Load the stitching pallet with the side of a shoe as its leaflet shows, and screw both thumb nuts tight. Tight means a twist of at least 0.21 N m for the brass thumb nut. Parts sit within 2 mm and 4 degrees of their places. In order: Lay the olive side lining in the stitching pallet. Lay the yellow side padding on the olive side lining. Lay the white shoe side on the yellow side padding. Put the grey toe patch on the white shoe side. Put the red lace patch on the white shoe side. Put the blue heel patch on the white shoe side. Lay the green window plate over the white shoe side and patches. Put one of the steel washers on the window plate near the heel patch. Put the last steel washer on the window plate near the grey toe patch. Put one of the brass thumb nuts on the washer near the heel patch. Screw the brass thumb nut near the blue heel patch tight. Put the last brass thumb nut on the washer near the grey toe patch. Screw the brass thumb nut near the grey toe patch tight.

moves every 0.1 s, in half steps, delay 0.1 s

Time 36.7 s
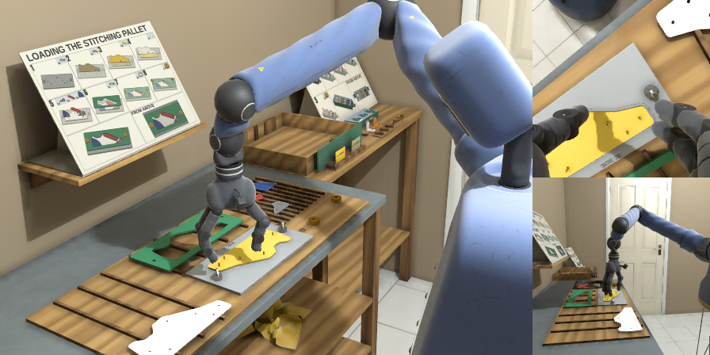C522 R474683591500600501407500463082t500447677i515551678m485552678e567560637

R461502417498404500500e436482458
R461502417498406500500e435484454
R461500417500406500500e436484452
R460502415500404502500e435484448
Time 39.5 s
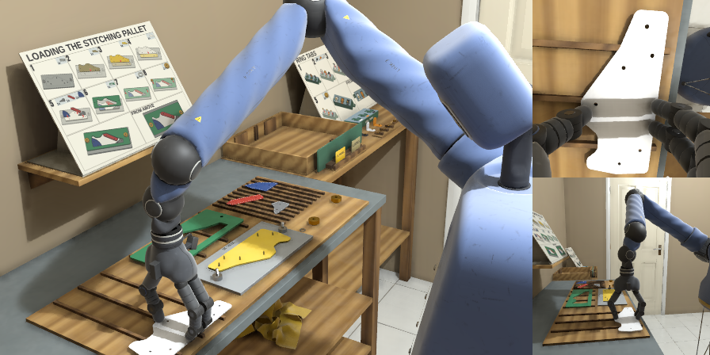C522 R448693538501600500584499445072t500452677i515547678m485547678e522550598

Rt500510499i500493499m500493499
Rt500517497i500489498m500489498
Rt500518497i500487498m500487498
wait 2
R500496498i500488498m500488498
R500490498t500517497
R502474500
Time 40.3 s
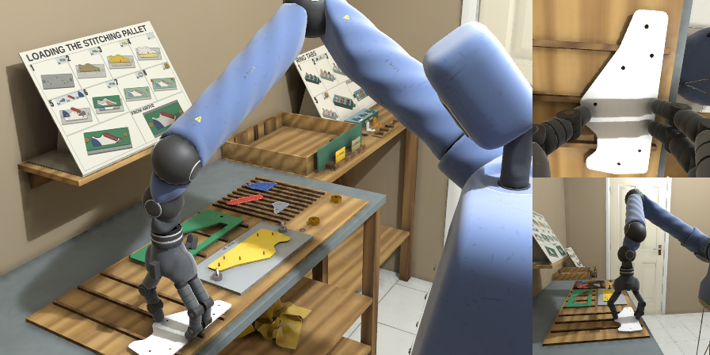C522 R448692538501600500584499445072t500451677i515546678m485546678e522550598

R505458505500506500500
R515448525500524500500t500516498
R524450548500544500500i500488499e551484539
R532466562500564500500m500489499e554498550
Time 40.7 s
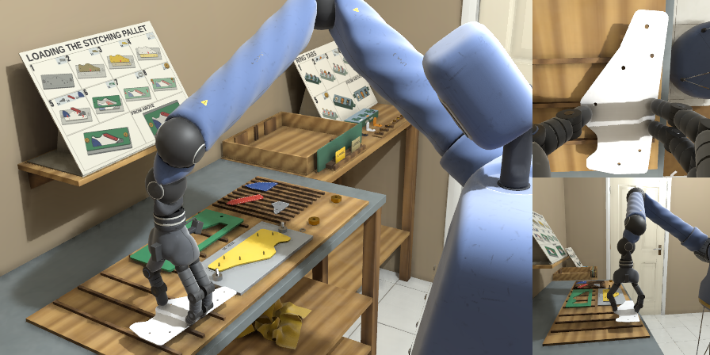C522 R451684542500600500576499435072t500451677i515546678m485546678e528547601

R533484566502578500500e548516558
R534496568501584498500e546524559
R536498569501586498500e547524556
R536500569502584500500e549524556
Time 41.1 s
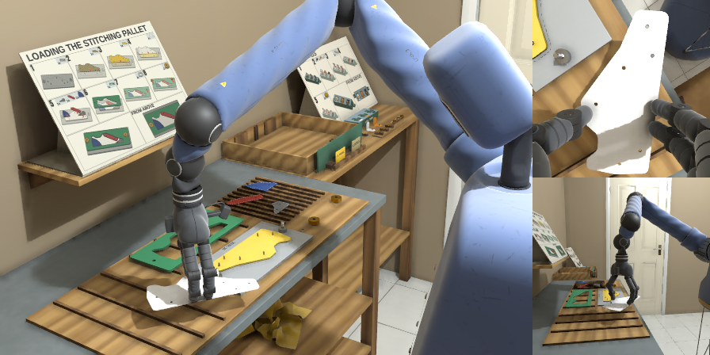C522 R458681558500600499525499403072t500452677i515547678m485547678e540548613

R535498567502584500500e551524553
R535498567502586500500e552526551
R536498569502586500500e553526548
R536498569500586498500e555524546
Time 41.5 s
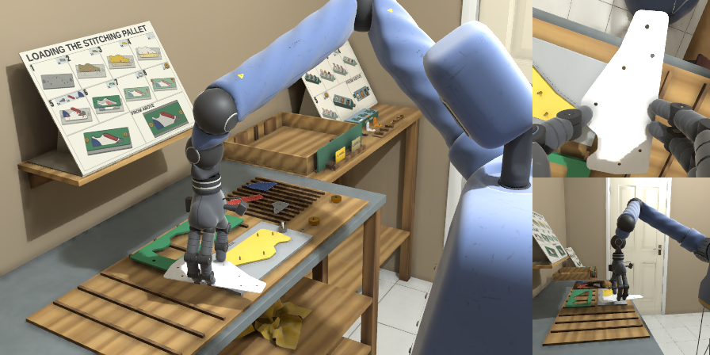C522 R466681574499600500460500408072t500452677i515547678m485547678e552553625

R535498567500586498500e554526542
R534498570502586500500e555528540
R534498570502586500500e555526538
R536498569502586500500e556524535
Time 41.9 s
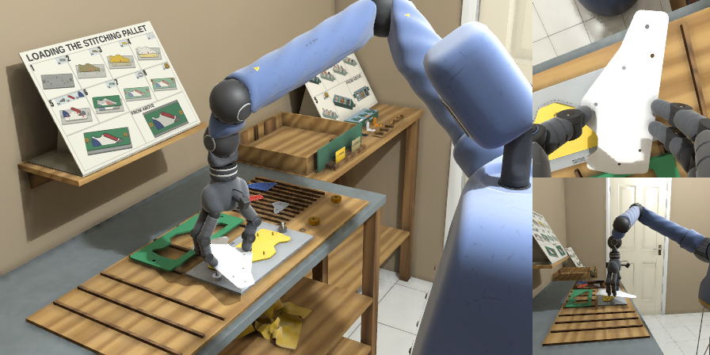C522 R474681590500600500412499452072t500452677i515547678m485547678e565558635

R535498567502584500500e554528534
R535498567502584500500e553530532
R533498566500582500500e552526528
R531502556500574500500e545526524
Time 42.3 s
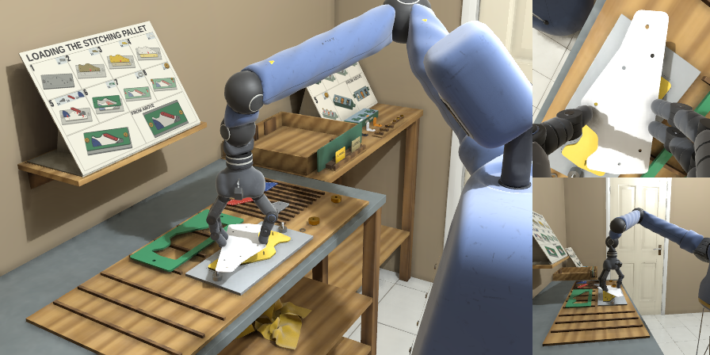C522 R481681606499600500401499516072t500452677i515547678m485547678e578564642

R523506544502560500500e533524518
R516508529502542500500e517520512
R510506514502526500500
R505502505502512500500
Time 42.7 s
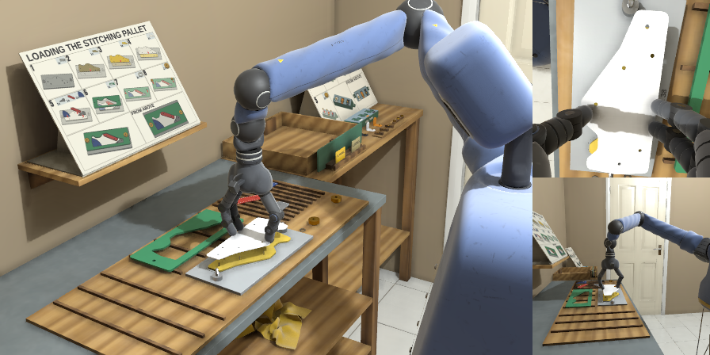C522 R486683615499600500416499554072t500452677i515547678m485547678e586568646

R502500500
hold
hold
R501508498
R501520498
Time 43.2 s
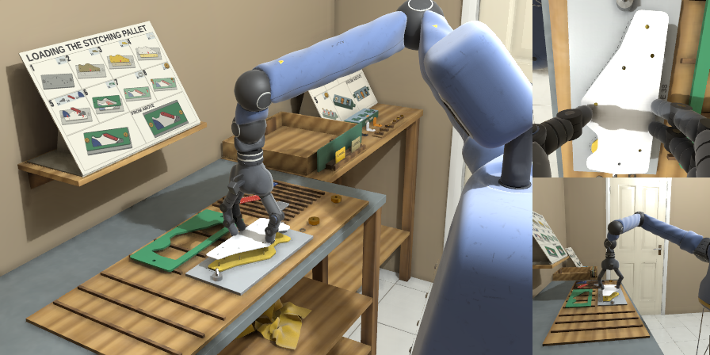C522 R486683615500600501418499557072t500452677i515547678m485547678e587569647

R501518498
R501512498
R501508498
R501508498
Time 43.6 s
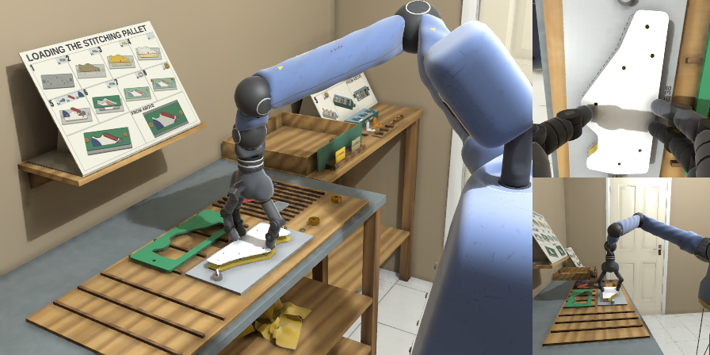C522 R486688615500600501418499557072t500452677i515547678m485547678e586571648

R501508498
R501508498
hold
hold
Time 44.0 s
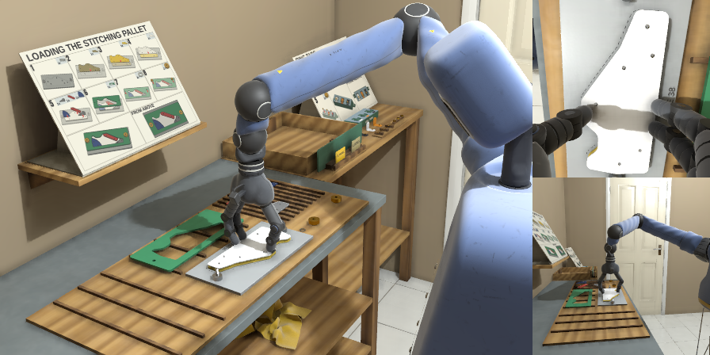C522 R486690615500600501418499557072t500452677i515547678m485547678e585573648

hold
R500498498t500513498i500490498m500490498
R500500498t500507499i500495499m500495499
Rt500499500i500502500m500502500
Rt500496500i500504500m500504500
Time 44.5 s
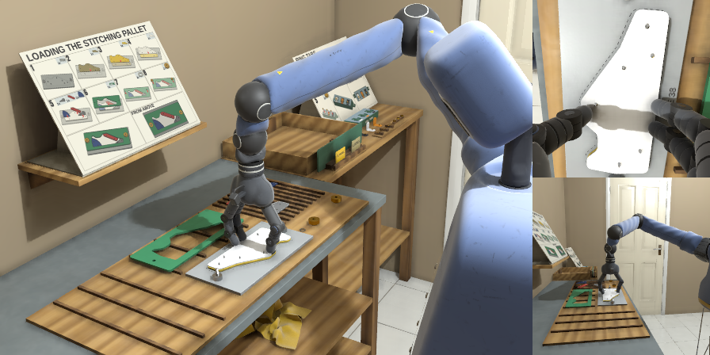C522 R486691615500600501418499557072t500452677i515547678m485547678e585573648

Rt500495500
Rt500496500
R501494498t500499500
R501474498498498500500e510488498
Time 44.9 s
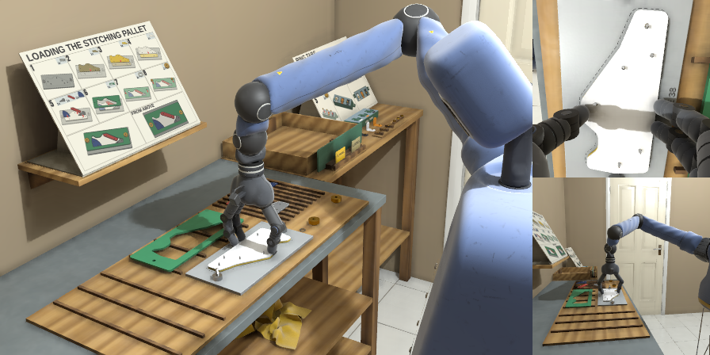C522 R486691615500600501418499557080t500448677i515550678m485550678e585573649

R502456501498492500500t500504500i500496500m500496500
R507454521500466500500t500512500i500488500m500488500
R511466543502436500500t500512500i500488500m500488500e528486497
R513482552502422500500t500512500i500488500m500488500e529490499
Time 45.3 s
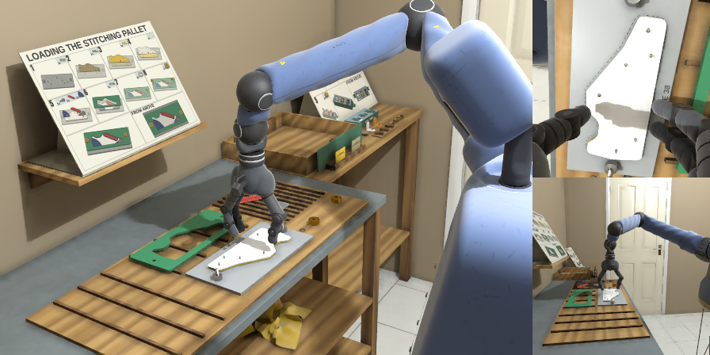C522 R487684618499600500411499546072t500452677i515546678m485546678e589570648

R516496554502420500500t500512500i500488500m500488500e523498502
R516502554502420500500t500501500i500499500m500499500e522500505
R516502554502420500500t500505499i500496499m500496499e519500503
R514500554502420500500t500505500i500495500m500494500e519498501
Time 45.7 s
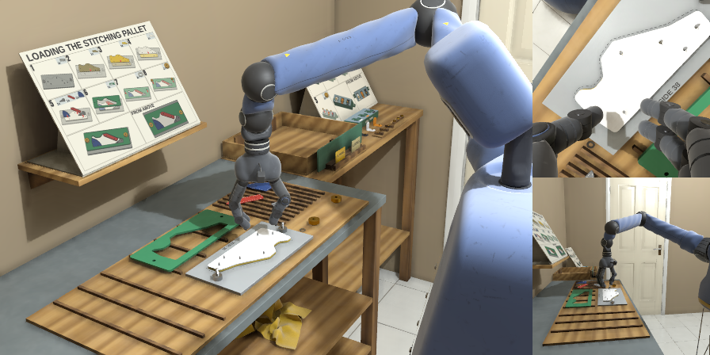C522 R490682630499600500401499487045t500466677i515533678m485533678e595568648

R514500554502420500500t500506499i500495499m500494499e516498500
R515502552502420500500t500509497i500492498m500492498e515498500
R515502552502420500500t500501500i500499500m500499500e513498501
R516500554502418500500t500504500i500497500m500497500e512496499
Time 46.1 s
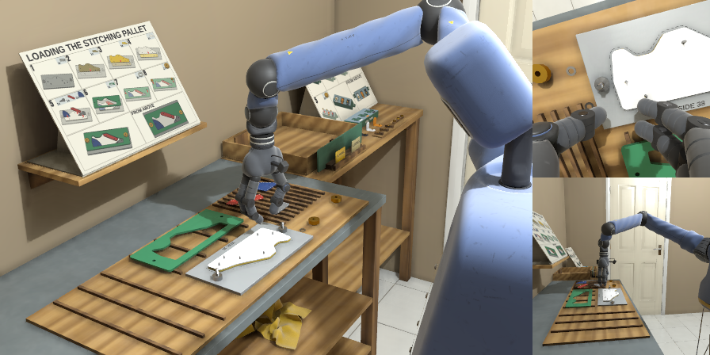C522 R493683643500600500427500432034t500471675i515528677m485527677e599567648

R516500554502418500500t500497502i500502501m500502501e510496500
R514500554502420500500t500503500i500497500m500497500e508496498
R513502552502420500500t500498501i500501501m500501501e505494497
R515502552502420500500e503494497
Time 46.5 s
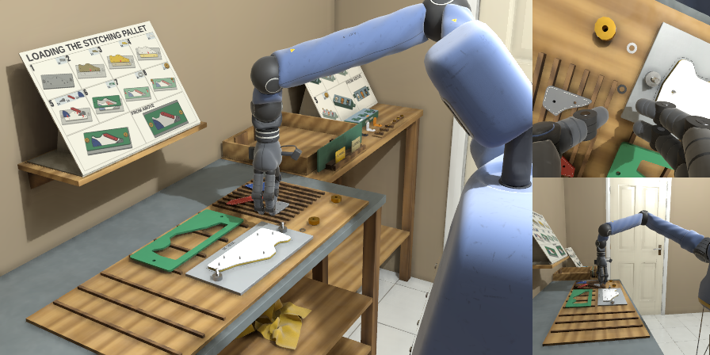C522 R496684655500600500481500402032t500473676i515527677m485526678e601565647

R516500554500420500500e501492498
R516500554500420502500m500501500e500494498
R515500552502420501500e500504502
R514500546502428501500e506530515
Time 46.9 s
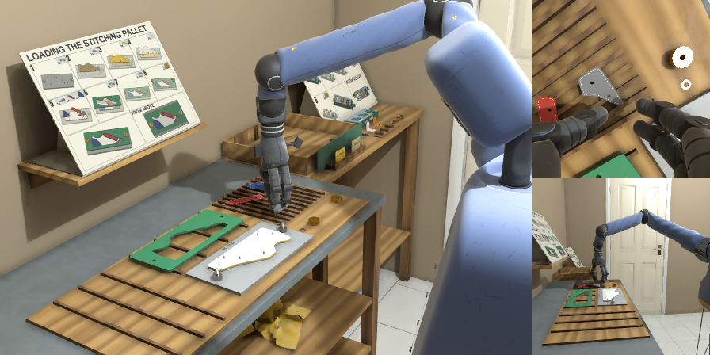C522 R500685668500600499541499409033t500472677i515527678m485527678e602563646

R513500542502438500500e511554526
R510500532502452500500e510552524
R506500517502468500500e506540517
R501496506502484500500e500524510
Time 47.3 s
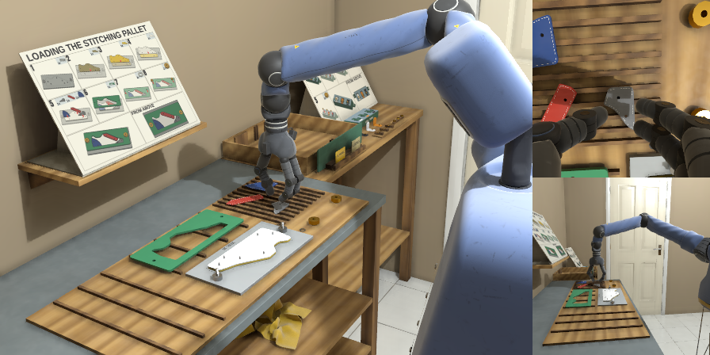C522 R502686678500600499579500438033t500471677i515527678m485527678e605570650

hold
hold
R501498498500500500500
hold
